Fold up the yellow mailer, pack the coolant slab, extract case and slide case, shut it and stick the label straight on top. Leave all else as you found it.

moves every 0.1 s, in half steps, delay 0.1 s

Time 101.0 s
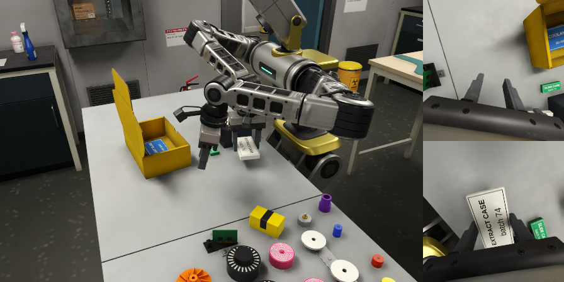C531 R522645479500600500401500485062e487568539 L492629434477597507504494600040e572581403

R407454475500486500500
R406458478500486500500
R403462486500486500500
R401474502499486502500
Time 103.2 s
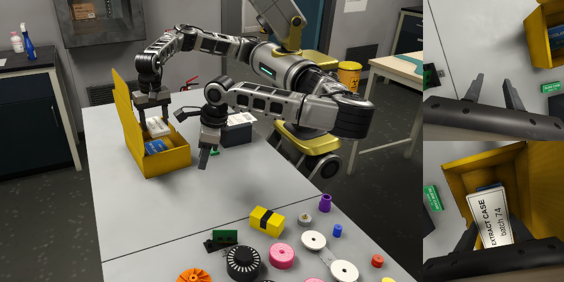C531 R452632490500600500411500455062e474575559 L492629434477597507504494600040e572581403

hold
R501534498
R501568498
R501582498
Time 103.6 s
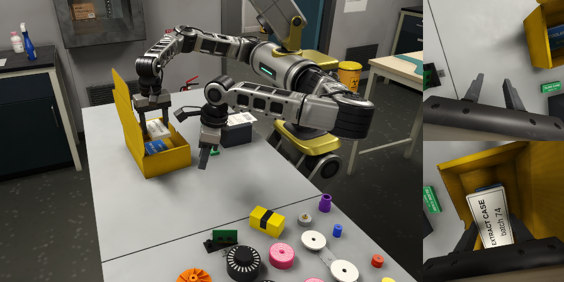C531 R452639490500600500411500455062e473579559 L492629434477597507504494600040e572581403

R500574500
R502560501
R500542500500500500514
R500520500
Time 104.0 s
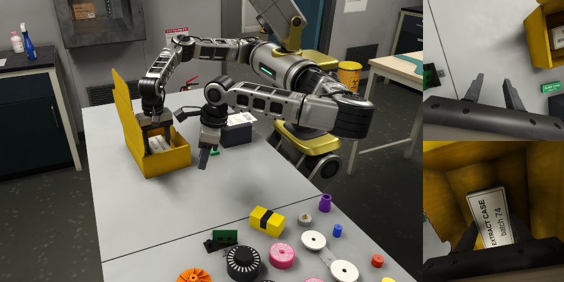C531 R452653490500600500411500455077e472586558 L492629434477597507504494600040e572581403

R500506500
hold
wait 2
R500456500 L503500527500514500506
R499412502 L506502553498528499500
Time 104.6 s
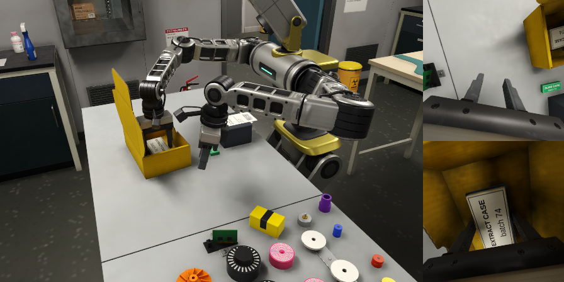C531 R452653490500600500411500455076e472586558 L493629434477597507504494600040e572581403

R497402508 L509502563496534499500
R493418519500500500492e506454517 L507502562496534499500
R485444541 L507502562496534499500
R478470566 L507502562496534499500
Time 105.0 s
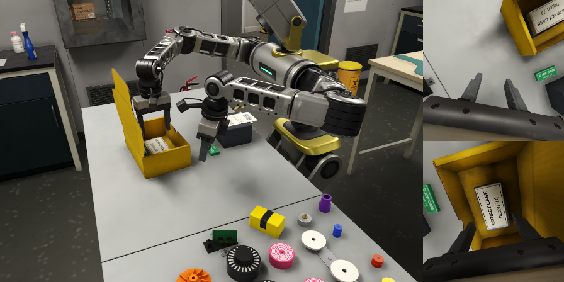C531 R451633493500600500411500455068e473575564 L494630449480597510531496595046e565580405

R471490585 L507504562498534499500
R466500594 L507504562500534500500e468488512
R465504596 L507502562500534500500e467484514
R465504596 L508504560498534499500
